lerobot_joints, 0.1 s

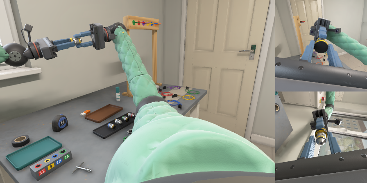R joints 70 3 -22 61 -64 106 -165, 889 52 401, -55 82 -17, -37 -5 93, 33. L joints 100 51 -98 108 92 12 165, 869 80 396, 54 -82 17, -76 -57 -31, 34. Torso joints 558. Camera 107 -215 408, 95 1 -31, 0 -100 -3
{"right_j1.pos": 70.3, "right_j2.pos": 3.4, "right_j3.pos": -21.9, "right_j4.pos": 61.0, "right_j5.pos": -63.9, "right_j6.pos": 105.5, "right_j7.pos": -164.9, "right_grip.pos": 30, "left_j1.pos": 99.5, "left_j2.pos": 51.2, "left_j3.pos": -97.7, "left_j4.pos": 107.6, "left_j5.pos": 91.7, "left_j6.pos": 12.4, "left_j7.pos": 164.7, "left_grip.pos": 31, "t1.pos": 557.9}

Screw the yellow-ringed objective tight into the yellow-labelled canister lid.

{"right_j1.pos": 70.4, "right_j2.pos": 3.5, "right_j3.pos": -21.9, "right_j4.pos": 61.0, "right_j5.pos": -63.8, "right_j6.pos": 105.6, "right_j7.pos": -164.8, "right_grip.pos": 24, "left_j1.pos": 99.5, "left_j2.pos": 51.2, "left_j3.pos": -97.7, "left_j4.pos": 107.6, "left_j5.pos": 91.8, "left_j6.pos": 12.5, "left_j7.pos": 164.5, "left_grip.pos": 0, "t1.pos": 558.0}
